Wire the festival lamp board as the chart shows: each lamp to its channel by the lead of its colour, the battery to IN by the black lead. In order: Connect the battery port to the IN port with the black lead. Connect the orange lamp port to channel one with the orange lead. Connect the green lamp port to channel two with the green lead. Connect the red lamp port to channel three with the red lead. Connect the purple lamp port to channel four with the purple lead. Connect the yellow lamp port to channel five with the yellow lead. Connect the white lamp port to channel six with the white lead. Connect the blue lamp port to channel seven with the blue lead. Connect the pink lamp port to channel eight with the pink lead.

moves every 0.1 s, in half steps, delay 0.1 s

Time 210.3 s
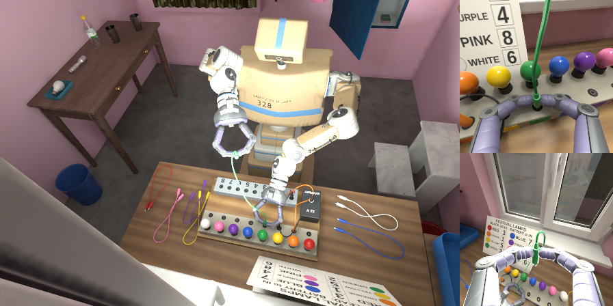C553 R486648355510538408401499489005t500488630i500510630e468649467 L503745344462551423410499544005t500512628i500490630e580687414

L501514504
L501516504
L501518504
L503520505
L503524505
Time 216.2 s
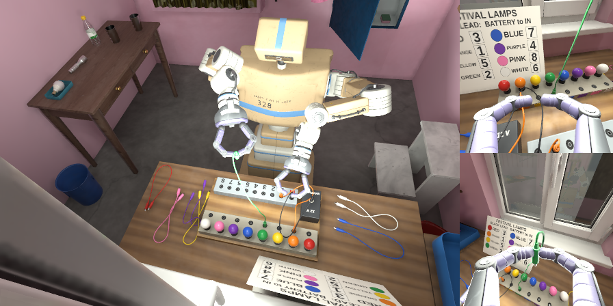C553 R487650355510538408401499489005t500489630i500510630e466650467 L532715357465552422408500540012t500515629i500487628e611665420

R561556510500490500500 L635470499502490499500i500497502e610496529
R580574511500486500500 L635470499502490499500e608502537
R590584512500486500500 L635470499502490499500e605510542
R594588513501484498500 L632470500502490499500
R598590512501484498500 L632468500502490499500
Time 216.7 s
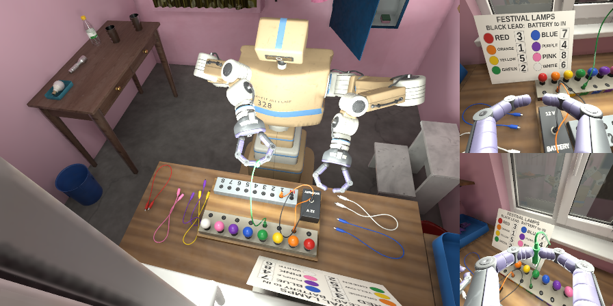C553 R503664356517538409402498481005t500489630i500510630e461652464 L562709357471553420406499533016t500517630i500484630e634665427

R594588511500484500500t500509494i500485491 L620472501502490499500
R590588512500486500500t500508495i500487492 L606474499502492499500
R581592513500486500500 L579480500501494498500
R567596514500488500500 L549486501501496498500
R540606515500492500500 L520492501
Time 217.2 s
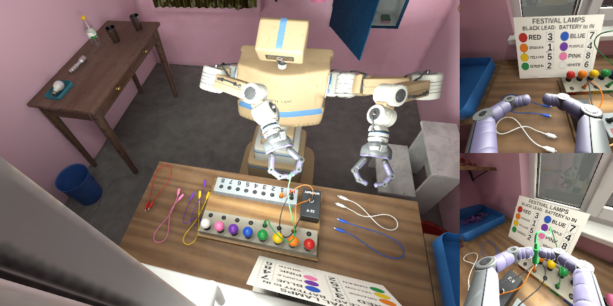C553 R529691359530538412406498467005t500489629i500510630e466663455 L593703356477554419404499527017t500517630i500484630e655673439

R510610517
R481608526497502497500
R459604537490510497500
R441588550485522496500
R432576562481528495500t500509495i500485491 L499496504
